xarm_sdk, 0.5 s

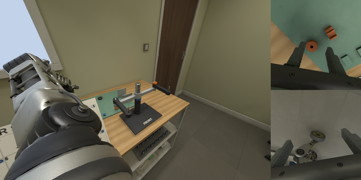R 101 -500 792, 0 0 -100, -87 -50 0, 110. L 19 748 842, 0 0 -100, 60 -80 0, 47. Base. Head 55 30. Camera 92 74 1294, 50 71 -50, 82 -57 0
right.set_servo_cartesian([100.7, -499.5, 791.8, 179.9, -0.1, -59.9])
right.set_gripper_position(850)
left.set_servo_cartesian([18.9, 748.1, 842.5, -179.9, 0.1, 37.1])
left.set_gripper_position(362)
base.move(0.0, 0.0, 0.0)
head.move(55.0, 29.9)

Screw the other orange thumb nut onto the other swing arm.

right.set_servo_cartesian([100.5, -499.4, 792.0, 179.9, -0.1, -59.9])
left.set_servo_cartesian([3.3, 747.6, 808.4, -179.9, 0.1, 36.1])
